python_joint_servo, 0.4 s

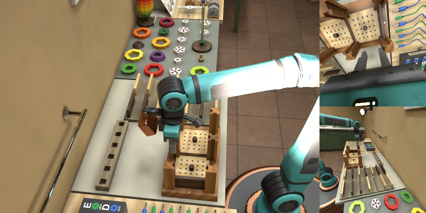R joints 9 -16 112 0 84 15, 490 -67 988, 0 0 -100, 41 91 0, 34. Camera 723 760 1928, -17 -73 -66, -96 27 -5
arm.servo_j([0.158, -0.273, 1.948, 0.003, 1.466, 0.261])
arm.gripper.move(0.034)

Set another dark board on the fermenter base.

arm.servo_j([0.415, -0.184, 1.863, 0.002, 1.462, 0.185])
